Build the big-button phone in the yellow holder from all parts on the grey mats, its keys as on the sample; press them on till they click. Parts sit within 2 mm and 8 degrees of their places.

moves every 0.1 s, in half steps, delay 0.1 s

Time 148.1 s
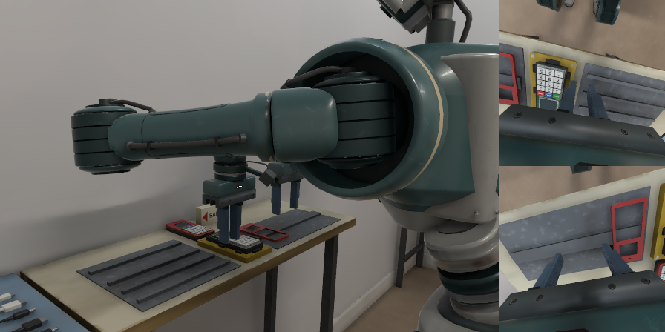C510 R525579497500600500436500423071e596517522 L487575438500600500436500424021e453518371

R460508454 L426472434
R447508438 L426472434
R446508434 L427472436
R452508440 L431476438
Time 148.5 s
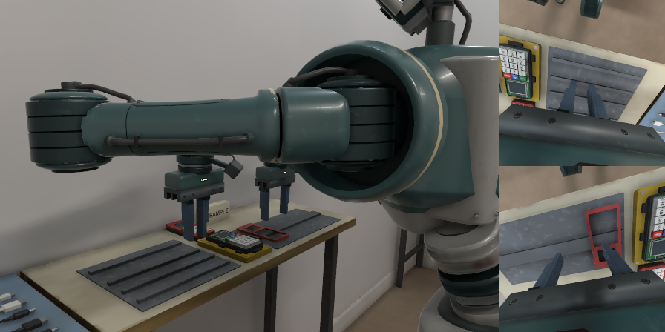C510 R514580484501600500436500423071e582519520 L470569422500600501436501424021e452514351

R465514458 L443480447
R481520479 L457484460
R494520494 L473490476
R500510500 L488494491
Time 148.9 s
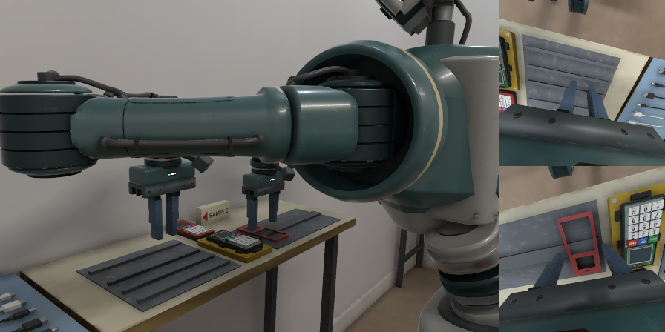C510 R511584480501600500436501423071e575521517 L462566415500600501435501424021e453513340

hold
hold
hold
R500514500
R500526500
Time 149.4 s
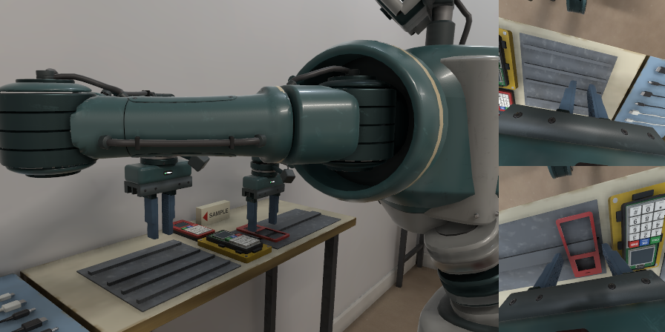C510 R511584480500600500436500423071e575522517 L462565415500600501436500424021e453513340

R500520500
hold
hold
R499500498500500500485
hold
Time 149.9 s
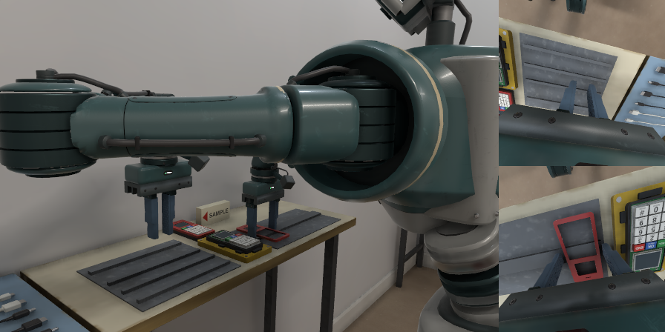C510 R511587480501600500436500423071e575523517 L462565415500600501436500424021e453513340

R500500500
hold
hold
hold
R499496498500500500495
